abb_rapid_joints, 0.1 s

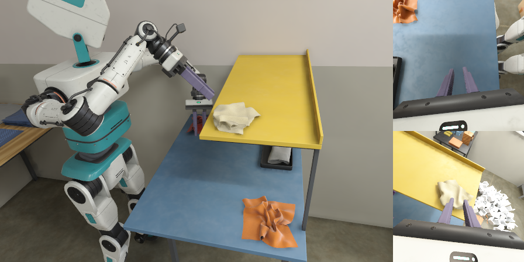R joints 101 21 -64 92 63 -97 40, 592 -57 479, 68 11 -72, 33 -93 18, 30. L joints 69 74 -86 114 95 -57 -40, 411 250 115, 11 -42 -90, -96 -27 1, 28. Torso joints 405. Base. Camera 887 -815 841, -36 77 -52, 92 37 -9
T_ROB_R: MoveAbsJ [101.2,20.6,-63.8,91.9,62.6,-97.4,40.0], vmax, fine, tool0;
T_ROB_R: g_MoveTo 29.6;
T_ROB_L: MoveAbsJ [69.4,74.3,-85.8,113.9,95.5,-57.3,-40.4], vmax, fine, tool0;
T_ROB_L: g_MoveTo 28.3;
Set_torso [404.7];
Set_base [0.0,0.0,0.0];

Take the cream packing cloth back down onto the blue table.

T_ROB_R: MoveAbsJ [100.7,19.8,-63.0,89.2,62.6,-97.0,45.3], vmax, fine, tool0;
T_ROB_L: MoveAbsJ [69.4,74.3,-85.8,113.9,95.5,-57.3,-40.5], vmax, fine, tool0;
